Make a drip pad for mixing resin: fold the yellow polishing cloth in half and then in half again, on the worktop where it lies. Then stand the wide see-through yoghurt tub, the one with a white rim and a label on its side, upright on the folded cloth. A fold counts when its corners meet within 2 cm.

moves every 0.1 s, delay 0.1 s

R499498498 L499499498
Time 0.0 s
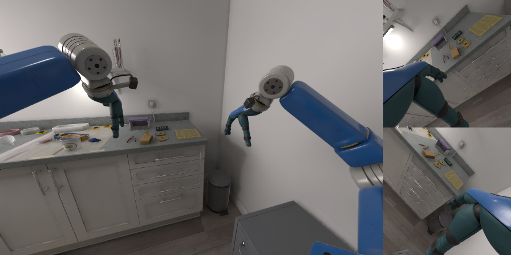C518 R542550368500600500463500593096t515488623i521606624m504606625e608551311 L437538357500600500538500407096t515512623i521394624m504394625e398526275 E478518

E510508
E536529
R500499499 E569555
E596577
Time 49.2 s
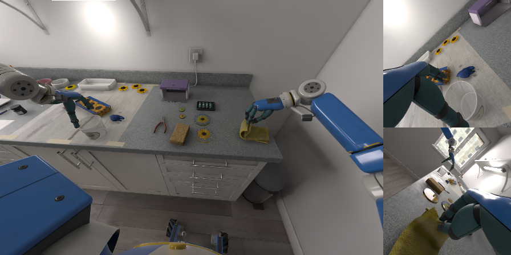C545 R564601358467594507407466517000t516535624i522548625m504547625e617580276 L387591355500600500511500401096t515512623i521394624m504394625e374523251 E512545

R531509493502500511500 L502519499
R530514493502500512500 L501516498
R525517494502500511500 L500512498
R517516496502500507500e498508497 L500506499
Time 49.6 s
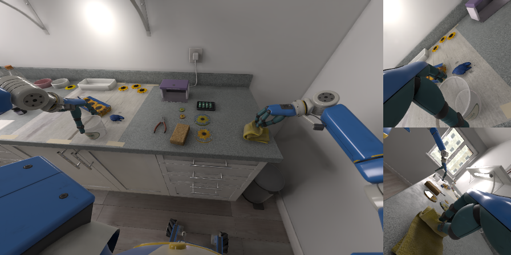C545 R575605356453588509414452516000t516535624i522548625m504547625e618585271 L387599355500600500511500401096t515512623i521394624m504394625e373524253 E512545

R509513497501500504500e499504499
R504507498
hold
hold
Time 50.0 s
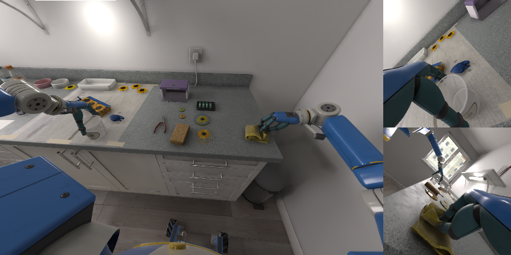C545 R580611355446584510418445515000t516535624i522548625m504547625e618588270 L387601355500600500511500401096t515512623i521394624m504394625e373524254 E512545

hold
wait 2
R499498499 L500499499
hold
hold
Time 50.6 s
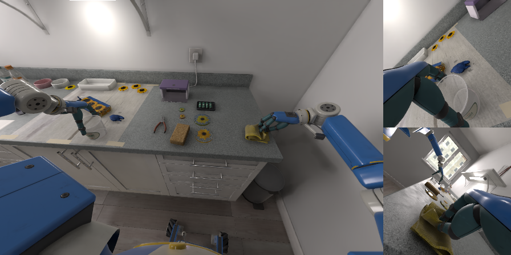C545 R580611355446584510418445515000t516535624i522548625m504547625e618588270 L387601355500600500511500401096t515512623i521394624m504394625e373524254 E512545

hold
R502498498
R504498498
R505498498 L500498499
R505498498
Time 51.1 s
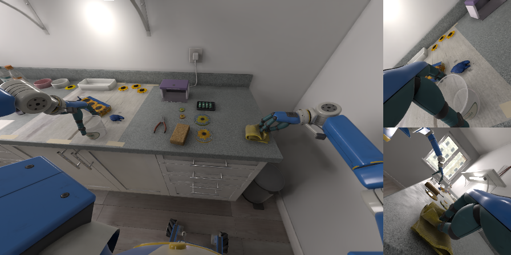C545 R581610355446584510418445515000t516535624i522548625m504547625e618587270 L387601355500600500511500401096t515512623i521394624m504394625e373524254 E512545

R504499498
R503500498
hold
R501499499
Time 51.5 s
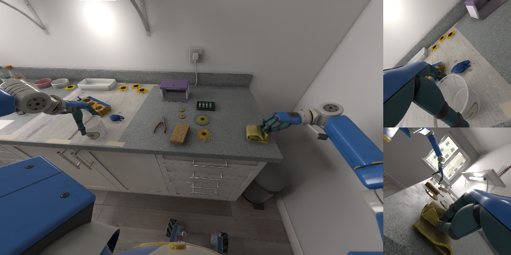C545 R582611355446584510418445515000t516535624i522548625m504547625e618587270 L387601355500600500511500401096t515512623i521394624m504394625e373524254 E512545

hold
hold
R500498499500500498500t504537482i495474485m502487492
R500497499500500496500t503527489i497484492m501496496
R502497498499500494500t500505498i499505499m500513500
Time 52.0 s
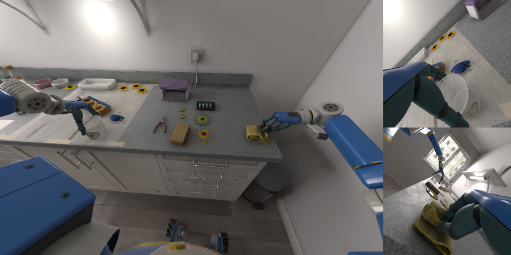C545 R582610355449585510416448515000t516536624i522549625m504547625e618587270 L387601355500600500511500401096t515512623i521394624m504394625e373524254 E512545

R503497498498500492500t500488500i499519501m500522500
R503496498498500490500t500485501i500522500m501519500
R503497499498500489500t500482501i499522499m501516500
R504497499498500488500t500492500i500509499m500507500
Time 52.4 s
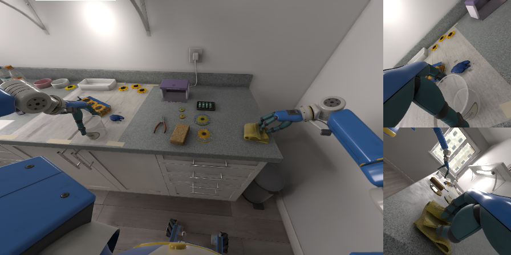C545 R584610355461592507410461517031t515523624i521570625m504569625e620582270 L387601355500600500511500401096t515512623i521394624m504394625e373524254 E512545

R504498498498500488500t500498500i500502500
R504498498498500488500t500502500
R506498498498500489500
R510499497498500491500i500499500
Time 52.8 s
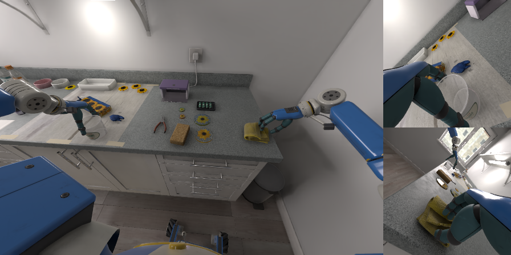C545 R586610354476597505405476518035t515522624i521572625m504572625e621579271 L387601355500600500511500401096t515512623i521394624m504394625e373524254 E512545

R515498496499500493500
R521494495499500494500
R524487494499500496500
R521482495500500499500
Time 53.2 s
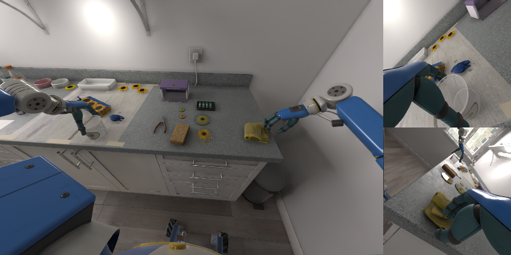C545 R593609353486599503403486518034t515522624i521572625m504572625e622575271 L387601355500600500511500401096t515512623i521394624m504394625e373524254 E512545

R515482496501500502500
R507488497
hold
hold
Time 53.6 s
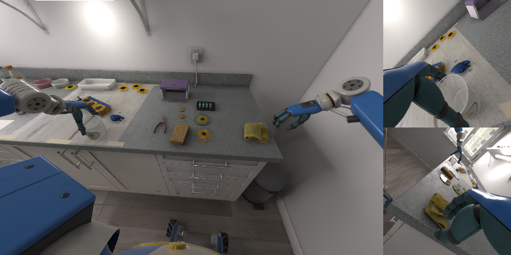C545 R598603352485599503403485518034t515522624i521572625m504572625e623572270 L387601355500600500511500401096t515512623i521394624m504394625e373524254 E512545

R500499499
R499499499t500493500i500506500m500506500e500498500
R491499501500500501500t500491500i500508500m500508500e499498503
R480500504500500502500
R469502506501500503500
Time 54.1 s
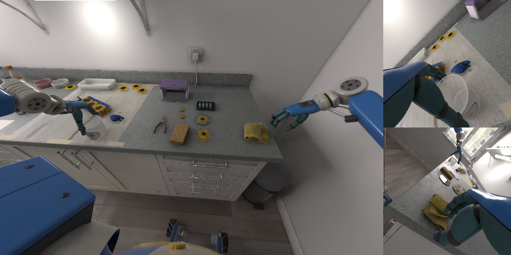C545 R596603353484599503403484518046t515516624i521578625m504578625e623572270 L387601355500600500511500401096t515512623i521394624m504394625e373524254 E512545

R463504508501500504500
R469512507
R478520504500500502500
R489521501
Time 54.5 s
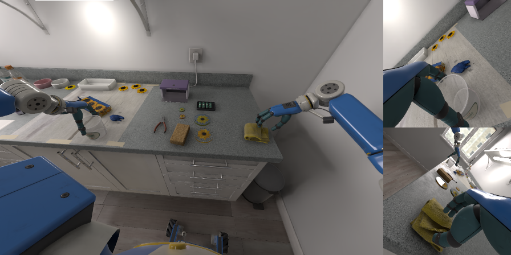C545 R582607356480598504404480518051t515514624i521579625m504580625e621576273 L387601355500600500511500401096t515512623i521394624m504394625e373524254 E512545

R497516499
R501508499
hold
hold
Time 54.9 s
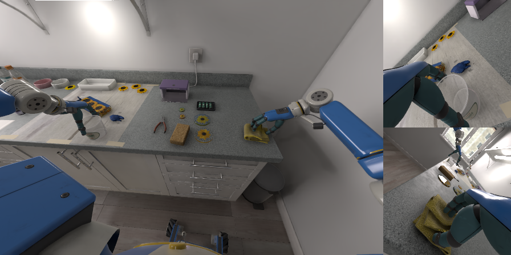C545 R580613356479598504404479518051t515514624i521579625m504580625e619580273 L387601355500600500511500401096t515512623i521394624m504394625e373524254 E512545

hold
R502499498501500502500t500506500i500489500m500489500
R504500498501500503500
R505500498501500503500i500495500m500494500
R504499498501500503500t500504500i500497500m500497500
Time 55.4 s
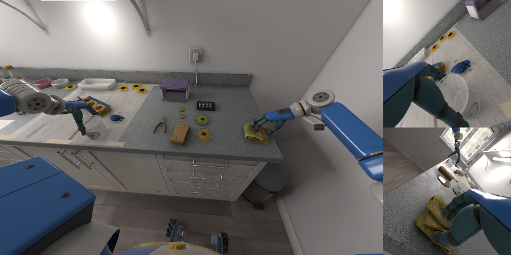C545 R581614356477597504404476518037t515518624i521570625m504571625e619580272 L387601355500600500511500401096t515512623i521394624m504394625e373524254 E512545

R504499498500500503500t500504500
R504499499500500503500
R504499499501500503500t500504500
R504500498501500503500t500506499i499495499m500497499
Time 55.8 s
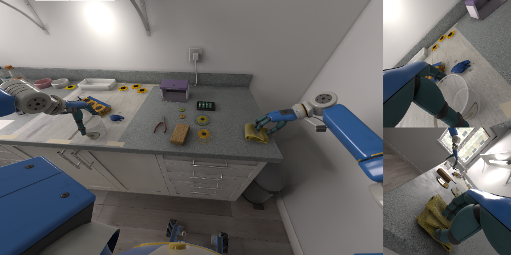C545 R583614356472596505406472517032t515522624i521569625m504570625e619581272 L387601355500600500511500401096t515512623i521394624m504394625e373524254 E512545

R503500498t501519495i499486496m500493498
Rt503528491i499480494m501489497
Rt502519494i500487496m501492498
Rt500504500i500497500m500496500
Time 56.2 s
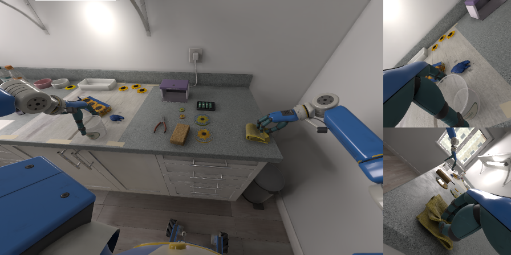C545 R583614356470595506406470517004t517540620i521557622m504562623e619582272 L387601355500600500511500401096t515512623i521394624m504394625e373524254 E512545

Rt499498501i500499501
R501498499t499497502i500499501m500500501
R503497498t499494502i500503501m500504501
R504496498t499487502i500511501m500510501
R505495498t499483502i500516501m500513501
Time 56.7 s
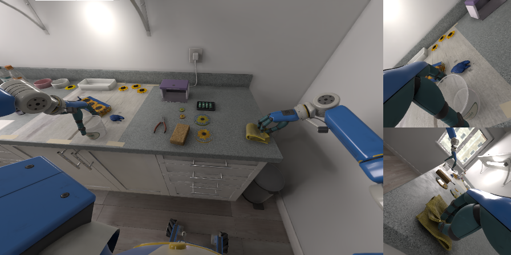C545 R584613355470595506406470517010t516536622i521558624m504562624e619582272 L387601355500600500511500401096t515512623i521394624m504394625e373524254 E512545

R505494498i500514501
R505494498
R505495498m500502500
R505495498
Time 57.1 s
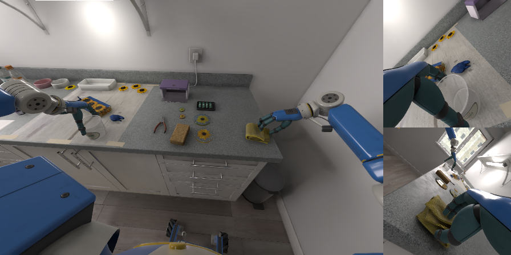C545 R586612355470595506406470517038t515520624i521574625m504574625e620581271 L387601355500600500511500401096t515512623i521394624m504394625e373524254 E512545

R504493498
R502487498e502493501
R498483499500500499500e503489502
R493485499499500493500
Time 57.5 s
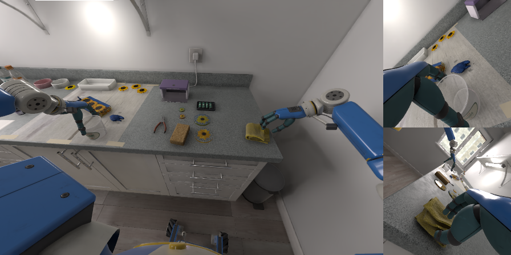C545 R587608355470595506406470517039t515520624i521574625m504574625e621579271 L387601355500600500511500401096t515512623i521394624m504394625e373524254 E512545

R488490499498500487500
R486494499497500483500
R484497499496500481500
R483498500496500481500
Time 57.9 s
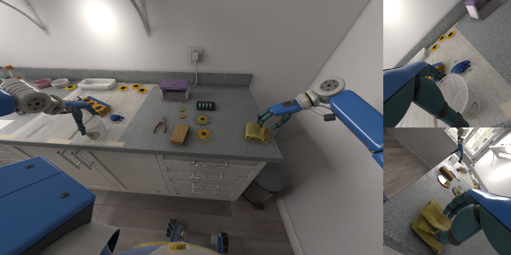C545 R583605355490599502402490518039t515520624i521574625m504574625e621573273 L387601355500600500511500401096t515512623i521394624m504394625e373524254 E512545

R484498500497500483500
R490498499499500489500
hold
hold
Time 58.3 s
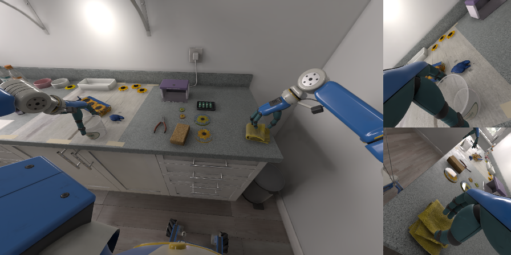C545 R578604355511599499402511518039t515520624i521574625m504574625e620568277 L387601355500600500511500401096t515512623i521394624m504394625e374524254 E512545

hold
R501499499
R500500499
R500505499
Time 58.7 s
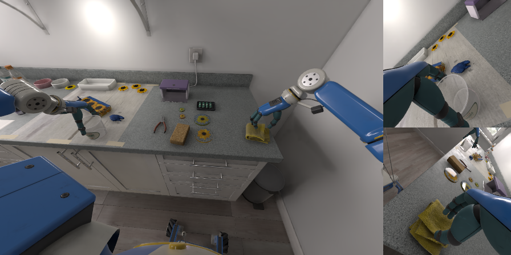C545 R578604355510599499402510518039t515520624i521574625m504574625e619568277 L387601355500600500511500401096t515512623i521394624m504394625e373524254 E512545

R500511498
R502513498
R504512498
R509507499
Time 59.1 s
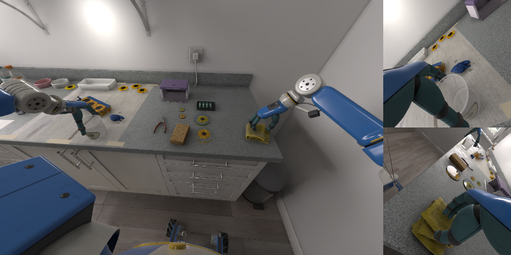C545 R579609355510599499402510518039t515520624i521574625m504574625e619570277 L387601355500600500511500401096t515512623i521394624m504394625e373524254 E512545

R512502500
R509499499
hold
hold
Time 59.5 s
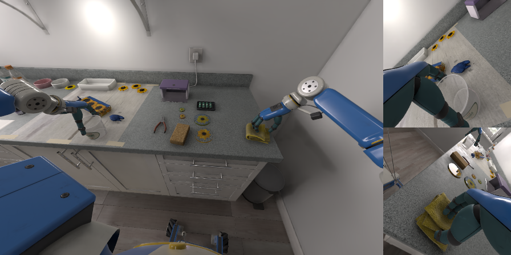C545 R582611355510599499402510518039t515520624i521574625m504574625e620571276 L387601355500600500511500401096t515512623i521394624m504394625e373524254 E512545

hold
R495498499501500507500
R491499498502500513500
R495504497503500516500
R500507498503500515500
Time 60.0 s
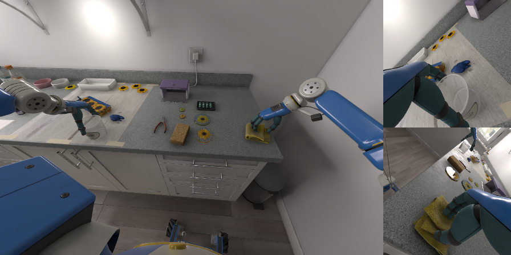C545 R580611355501600500402501518039t515520624i521574625m504574625e620573275 L387601355500600500511500401096t515512623i521394624m504394625e373524254 E512545

R502505498502500510500
hold
R500499499
hold
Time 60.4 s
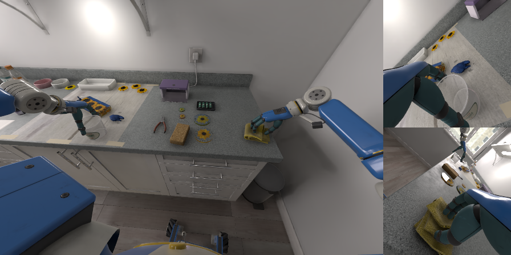C545 R579613354486599503403486518039t515520624i521574625m504574625e620578272 L387601355500600500511500401096t515512623i521394624m504394625e373524254 E512545

hold
hold
R499498499t501505500i500496500m500496500e500497501
R498498500e500496502
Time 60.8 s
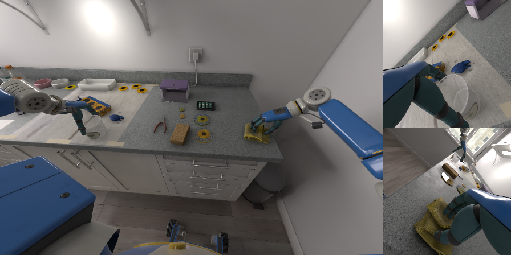C545 R579613354486599503403486518039t515520624i521574625m504574625e620578272 L387601355500600500511500401096t515512623i521394624m504394625e373524254 E512545

R497498500t500505500i500496500m500496500
R497498499t500504500i500496500m500496500
R497498499t500504500i500496500m500496500
R498499499i500496500m500496500
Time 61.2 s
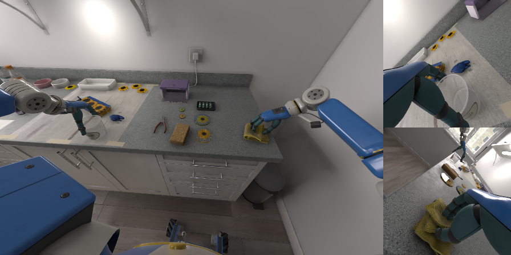C545 R577613355486599503403486518029t515525624i521569625m504569625e621577273 L387601355500600500511500401096t515512623i521394624m504394625e373524254 E512545

R497499500t500504500i500496500m500496500
R497499500t500504500i500496500m500496500
R497498499t500504500i500496500m500496500
R498498499t500504500i500496500m500496500
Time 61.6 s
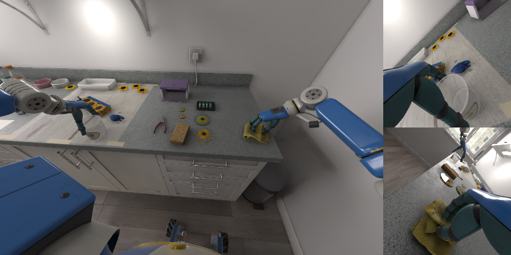C545 R576613355486599503403486518020t515529624i521564625m504564625e620577273 L387601355500600500511500401096t515512623i521394624m504394625e373524254 E512545

R498499499t500504500i500495500m500496500
R498499500t500504500i500495500m500496500
R498499500t500504500i500495500m500495500
R498499499t500504500i500495500m500495500
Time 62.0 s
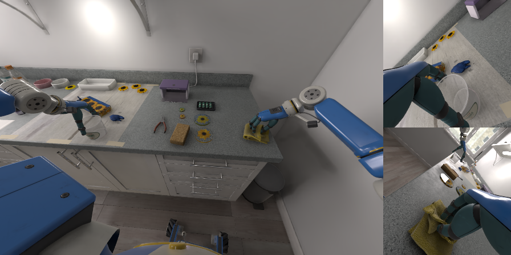C545 R575613355486599503403486518011t515533624i521559625m504559625e620578273 L387601355500600500511500401096t515512623i521394624m504394625e373524254 E512545

R498499499t500505500i500495500m500495500
Rt500505500i500494500m500495500
Rt500506500i500494500m500495500
Rt500507500i500493499m500494500
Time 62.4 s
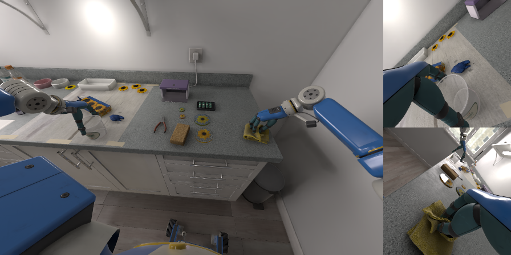C545 R574613355486599503403486518004t515536625i521555626m504555626e620578274 L387601355500600500511500401096t515512623i521394624m504394625e373524254 E512545

Rt500503499i500492498m500493499
R501499499t500505498i500494498m500495498
Rt501522493i499486495m500493496
Rt503537484i497478490m501489493
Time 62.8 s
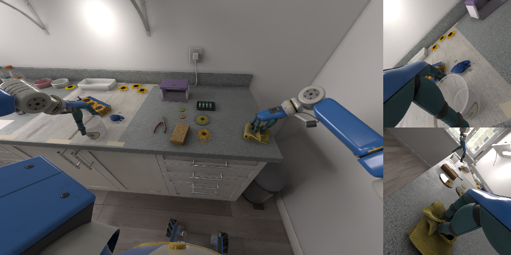C545 R574613355486599503403486518002t515534626i521551626m504551626e620578274 L387601355500600500511500401096t515512623i521394624m504394625e373524254 E512545

Rt505547476i496472485m501486492
R501500499t505546475m501486491
hold
hold
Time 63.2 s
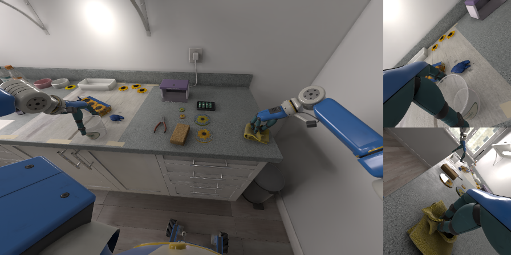C545 R574613355486599503403486518000t515536626i521550626m504551626e620578274 L387601355500600500511500401096t515512623i521394624m504394625e373524254 E512545

R501499499
Rm502487492
R502496498500500502500
R505490498501500506500
R509487498502500510500
